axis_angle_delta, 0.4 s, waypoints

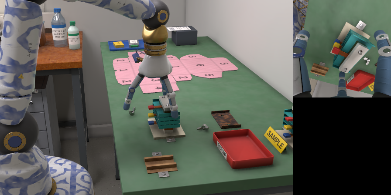R 421 146 929, 0 0 -100, 100 -3 0, 142, tips 0 -82 147, 71 40 147, -70 41 147. Base. Camera 253 -830 1362, 13 91 -38, 99 -15 -2

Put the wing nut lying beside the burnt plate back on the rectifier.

position: 1.2 0.0 2.9; rotation: 0.00 0.00 1.00 2.0; gripper: 13.2; thumb: 0.0 1.0 0.1; index: -0.6 -0.3 0.0; middle: 0.6 -0.3 0.1
base: 0.0 0.0 0.0
